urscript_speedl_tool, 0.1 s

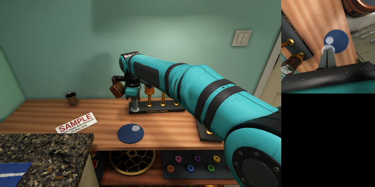R -34 461 627, 4 100 -1, -20 0 -98, 2. Base. Camera 609, -1 53 85, 100 2 0

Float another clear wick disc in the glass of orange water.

speedl(in_tool([0.068, -0.180, -0.125, -0.01, 0.07, 0.00]), a=5)
rq_move(255)
set_base([0.000, 0.000, 0.00])
